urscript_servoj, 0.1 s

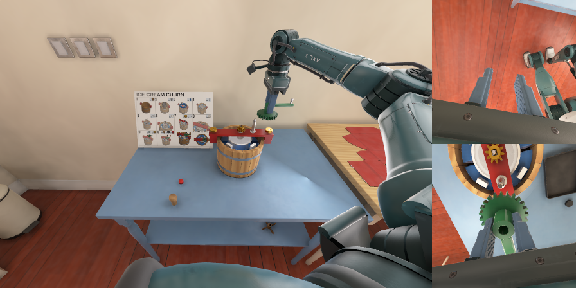R joints 105 56 -92 68 -86 102 127, 526 -429 302, 0 0 -100, 91 -41 0, 27. L joints 122 69 -101 111 107 -104 17, 387 331 331, 0 0 -100, -44 -90 0, 34. Torso joints 362. Base. Head -23 39. Camera 108 -34 562, 72 -30 -63, -39 -92 0
servoj([1.8250, 0.9698, -1.6069, 1.1887, -1.5068, 1.7851, 2.2140]) # right
rq_move(193) # right
servoj([2.1313, 1.2098, -1.7662, 1.9341, 1.8733, -1.8108, 0.2882]) # left
rq_move(176) # left
set_torso([0.362])
set_base([0.000, 0.000, 0.0000])
set_head([-0.4014, 0.6796])

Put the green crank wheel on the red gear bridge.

servoj([1.8205, 0.8885, -1.5981, 1.1438, -1.5008, 1.7863, 2.2517]) # right
rq_move(217) # right
servoj([2.1316, 1.2108, -1.7659, 1.9351, 1.8738, -1.8107, 0.2884]) # left
set_head([-0.3999, 0.6796])
